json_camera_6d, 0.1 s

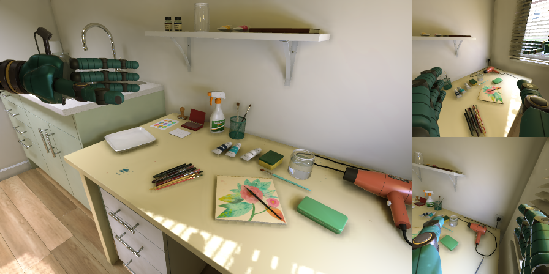R 430 14 226, 32 -36 88, 93 -5 -36, 202, tips 0 -119 232, 37 116 235, 0 116 235, -37 116 235. L -228 -143 578, 99 4 17, 13 46 -88, 202, tips 0 120 232, 37 -117 234, 0 -117 234, -37 -117 234. Camera 492, 1 -89 -45
{"right": {"position": [0.430, 0.014, 0.226], "rotation": [-0.169, -0.932, -0.321, 0.934, -0.047, -0.355], "gripper": 0.202, "thumb": [0.000, -0.119, 0.232], "index": [0.037, 0.116, 0.235], "middle": [0.000, 0.116, 0.235], "ring": [-0.037, 0.116, 0.235]}, "left": {"position": [-0.228, -0.143, 0.578], "rotation": [0.108, -0.889, -0.446, 0.134, 0.457, -0.879], "gripper": 0.202, "thumb": [0.000, 0.120, 0.232], "index": [0.037, -0.117, 0.234], "middle": [0.000, -0.117, 0.234], "ring": [-0.037, -0.117, 0.234]}}

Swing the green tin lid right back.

{"right": {"position": [0.429, 0.015, 0.228], "rotation": [-0.163, -0.933, -0.321, 0.936, -0.043, -0.349], "gripper": 0.202, "thumb": [0.000, -0.119, 0.232], "index": [0.037, 0.116, 0.235], "middle": [0.000, 0.116, 0.235], "ring": [-0.037, 0.116, 0.235]}, "left": {"position": [-0.227, -0.143, 0.578], "rotation": [0.108, -0.888, -0.446, 0.133, 0.458, -0.879], "gripper": 0.202, "thumb": [0.000, 0.120, 0.232], "index": [0.037, -0.117, 0.234], "middle": [0.000, -0.117, 0.234], "ring": [-0.037, -0.117, 0.234]}}
